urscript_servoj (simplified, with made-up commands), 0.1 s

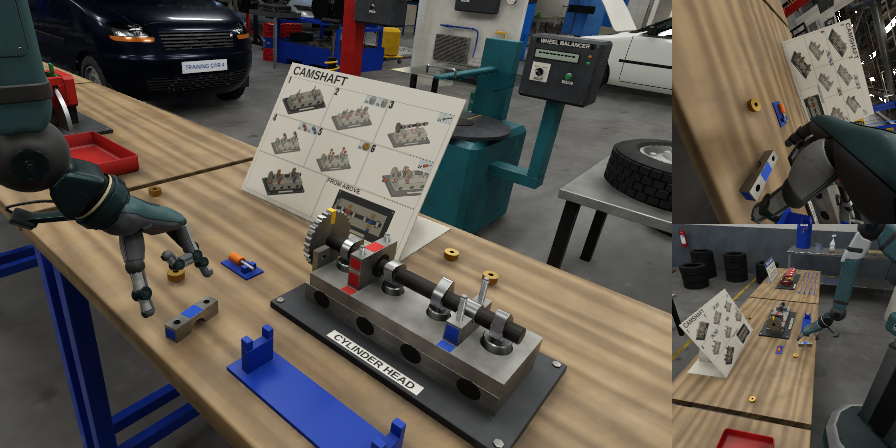R joints 53 48 130 -41 -36, 330 -373 910, -17 -36 -92, 90 -43 0, 62, tips 15 -6 124, 15 99 125, 6 44 74. Torso joints 776. Base. Camera -183 -583 1279, 89 2 -45, 5 -100 7
servoj([0.9281, 0.8360, 2.2654, -0.7081, -0.6244])
rq_move(90)
set_thumb([0.015, -0.006, 0.124])
set_index([0.015, 0.099, 0.125])
set_middle([0.006, 0.044, 0.074])
set_torso([0.776])
set_base([0.000, 0.000, 0.0000])

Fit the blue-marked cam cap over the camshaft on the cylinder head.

servoj([0.9332, 0.8842, 2.2283, -0.7186, -0.6278])
rq_move(91)
